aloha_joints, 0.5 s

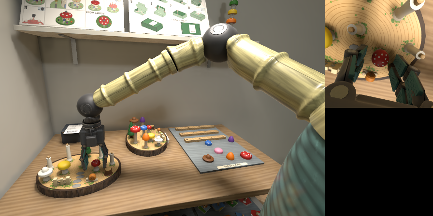R joints 118 -3 54 85 -54 -60 79, 725 220 75, 0 0 -100, -19 -98 0, 58. Torso joints 598. Base. Camera 99 239 480, 86 -42 -29, -42 -90 4
[2.054, -0.051, 0.934, 1.477, -0.935, -1.046, 1.383, 0.51, 0.598, 0.000, 0.000, 0.000]

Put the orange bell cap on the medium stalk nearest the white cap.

[2.106, -0.011, 0.969, 1.500, -0.912, -1.097, 1.370, 0.51, 0.597, 0.000, 0.000, 0.000]
